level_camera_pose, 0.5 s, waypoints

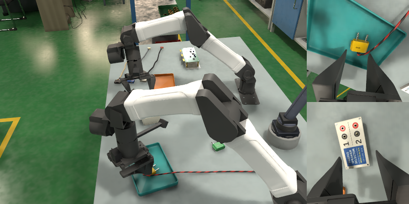R -81 630 899, 11 93 -35, -96 1 -27, 75. L -65 664 580, 1 100 -3, 55 -3 -84, 47. Camera 701, -4 59 81, 100 6 0
R480658475511593465404501473075 L484666395501600497555497416047

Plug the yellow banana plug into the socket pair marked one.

R483662474511594468404502471075 L486665396498600500553501415047
